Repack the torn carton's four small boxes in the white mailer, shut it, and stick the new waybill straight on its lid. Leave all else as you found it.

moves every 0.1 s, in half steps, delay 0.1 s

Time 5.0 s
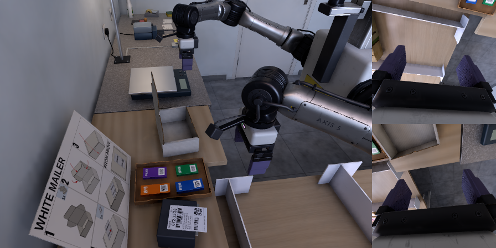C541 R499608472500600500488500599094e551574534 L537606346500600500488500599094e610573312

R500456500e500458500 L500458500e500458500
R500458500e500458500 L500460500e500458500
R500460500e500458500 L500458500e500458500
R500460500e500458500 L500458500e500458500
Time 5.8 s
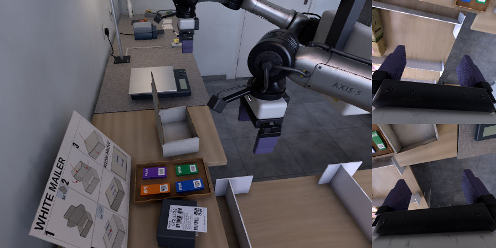C541 R499590472500600500488500599094e552557534 L537589346500600500488500599094e610556312

R500462500e500460500 L500462500e500462500
R500464500e499462502 L500464500e500462500
R500472500e498466503 L500472500e500464497
R500484500e499478502 Le500476497
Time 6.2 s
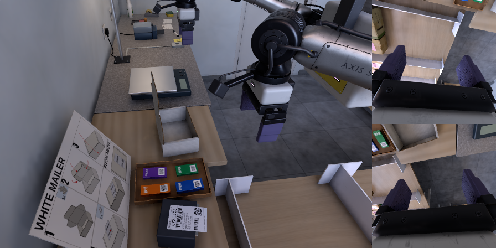C541 R499582472500600500488500599094e551547534 L537580346500600500488500599094e610546312

R500496500 L500496500
hold
hold
hold
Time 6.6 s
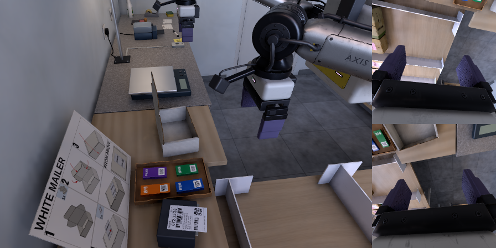C541 R499581472500600500488500599094e551546534 L537579346500600500488500599094e610545312

hold
B500497493
B500491478
B500485462
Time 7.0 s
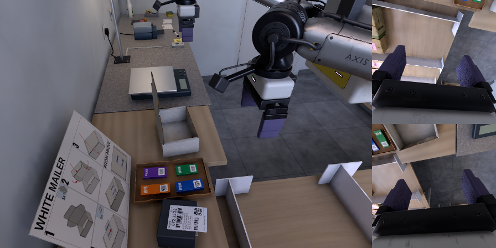C541 R499581473500600500488500599094e552546535 L536579346500600500488500599094e610545312

B500483455
B501485463
B501493482
hold
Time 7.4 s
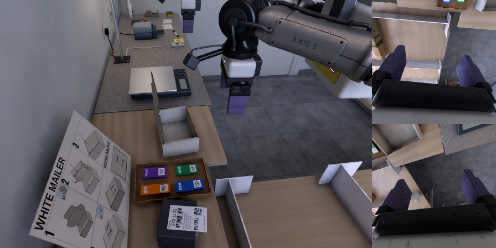C541 R502581497500600500499500600094e561546552 L525579367500600500499500600094e594545324

hold
hold
hold
hold
